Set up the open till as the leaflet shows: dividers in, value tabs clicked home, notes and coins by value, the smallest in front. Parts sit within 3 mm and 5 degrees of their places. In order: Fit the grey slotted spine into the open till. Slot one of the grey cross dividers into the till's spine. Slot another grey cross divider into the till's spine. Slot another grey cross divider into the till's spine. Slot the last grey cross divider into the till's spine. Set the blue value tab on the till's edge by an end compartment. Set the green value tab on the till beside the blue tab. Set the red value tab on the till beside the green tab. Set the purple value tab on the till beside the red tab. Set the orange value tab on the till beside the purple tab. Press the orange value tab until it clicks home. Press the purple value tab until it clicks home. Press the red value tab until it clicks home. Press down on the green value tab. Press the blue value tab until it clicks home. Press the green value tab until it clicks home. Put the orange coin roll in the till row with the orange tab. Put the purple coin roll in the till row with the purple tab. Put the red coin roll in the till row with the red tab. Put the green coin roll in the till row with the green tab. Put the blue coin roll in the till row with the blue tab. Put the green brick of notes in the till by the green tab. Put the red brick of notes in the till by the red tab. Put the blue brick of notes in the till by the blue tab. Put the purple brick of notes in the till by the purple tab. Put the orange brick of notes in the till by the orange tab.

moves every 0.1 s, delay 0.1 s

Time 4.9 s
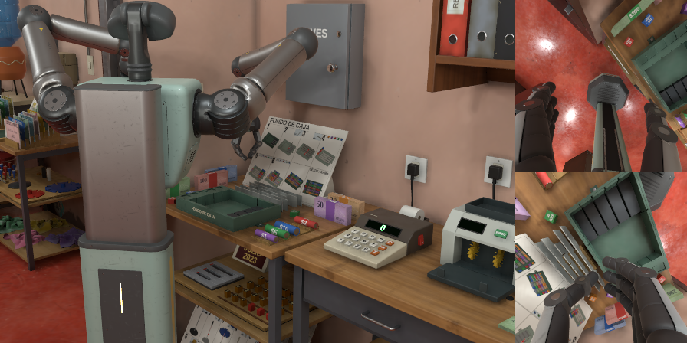C515 R492633779497600499405497470007t500487645i523511646m500511646r477511646e533535721 L395614767499600499600501498126t500576645i523426647m500426647r477426647e330518738

R526541528499475502500e496536521 L486558472500486500500e487536521
R525539527500479502500e492535521 L485558472500486500500e488541523
R522535524500487501500e492533519 L483557473500487500500e487547522
R518531519e492532516 L482558472500487500500e487552520
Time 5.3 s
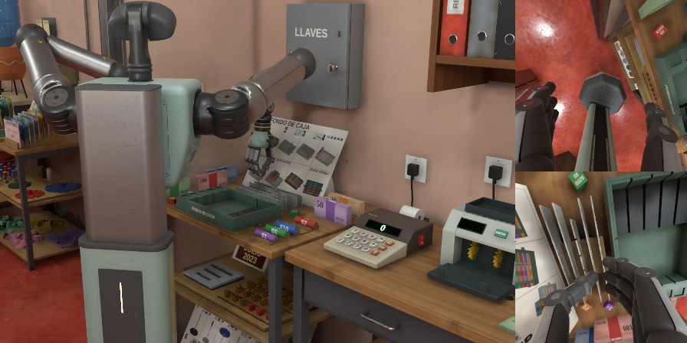C515 R504650792495600495421493439007t500487645i523511646m500511646r477511646e532550730 L389640756499600499598501518126t500576645i523426647m500426647r477426647e324533747

R510522511501498500500 L481556473501487500500e485556515
R504513504 L480556473501486500500e482561509
R501505501 L478556472501486500500e481561502
L477557473501486500500e479561494
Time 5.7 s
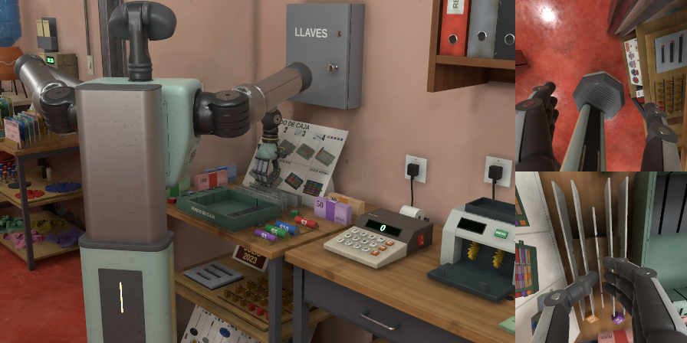C515 R510661798494600495425492435007t500487645i523511646m500511646r477511646e530560734 L382662746500600499594501535126t500576645i523426647m500426647r477426647e318558753

L477556474501487500500e478555487
L475555473500487500500e478545481
L474554474500487500500e478536478
L473555474501487500500e478535473
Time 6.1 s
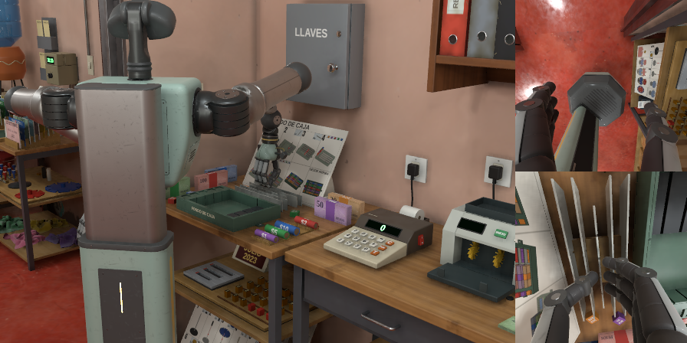C515 R510662798495600495425493435007t500487645i523511646m500511646r477511646e530560734 L371690733500600499583501556126t500576645i523426647m500426647r477426647e309582748

L473552474501487500500e474535464
L472551474500487500500e475530463
L470551475501487500500e478527460
L470551475501487500500e481525460
